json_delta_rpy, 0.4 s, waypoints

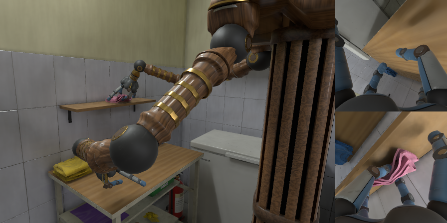R 954 -76 436, 62 0 -79, 79 0 62, 6, tips 0 -10 181, 116 0 177, 0 15 181, -115 0 177. L 554 285 110, 0 -71 -71, 0 71 -71, 40, tips 0 29 179, 145 0 159, 0 -30 179, -146 0 158. Base. Camera -132 897 592, 56 -81 -17, -82 -58 3

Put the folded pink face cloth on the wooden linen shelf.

{"right": {"position": {"x": 11.2, "y": -1.9, "z": 0.0}, "rotation": {"roll": 0.1, "pitch": -0.4, "yaw": 0.0}, "grip": 0.00, "thumb": {"thumb_x": 0.0, "thumb_y": 13.6, "thumb_z": -7.5}, "index": {"index_x": -0.4, "index_y": 0.0, "index_z": 0.2}, "middle": {"middle_x": 0.1, "middle_y": -18.4, "middle_z": -9.9}, "ring": {"ring_x": -0.1, "ring_y": 0.0, "ring_z": -0.4}}, "left": {"position": {"x": 0.1, "y": 0.2, "z": -0.2}, "index": {"index_x": 1.3, "index_y": 0.0, "index_z": -1.0}, "middle": {"middle_x": 0.0, "middle_y": -0.6, "middle_z": -0.8}, "ring": {"ring_x": 0.1, "ring_y": 0.0, "ring_z": 0.0}}}
